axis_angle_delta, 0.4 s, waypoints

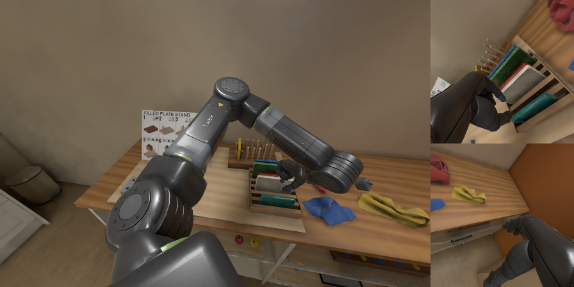R 503 -192 312, 0 0 -100, 100 0 0, 96, tips 15 -12 123, 21 106 124, 4 106 125, -13 107 122, -28 104 102. L 419 236 185, -19 18 -97, -64 -77 -2, 10, tips 15 -29 124, 15 -65 126, 6 -43 74, -10 -40 66, -22 -39 59. Base. Head 60 36. Camera 46 74 613, 40 70 -59, 86 -51 -2

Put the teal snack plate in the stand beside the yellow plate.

right position: 0.0 0.1 0.0
left position: 0.0 0.1 -6.7; rotation: 0.62 -0.69 -0.38 0.3; gripper: 0.9; thumb: 0.0 0.0 0.0; index: 0.0 0.1 0.0; middle: 0.0 0.0 0.0; ring: 0.0 0.0 0.0; little: 0.0 0.0 0.0
base: 0.0 0.0 0.0
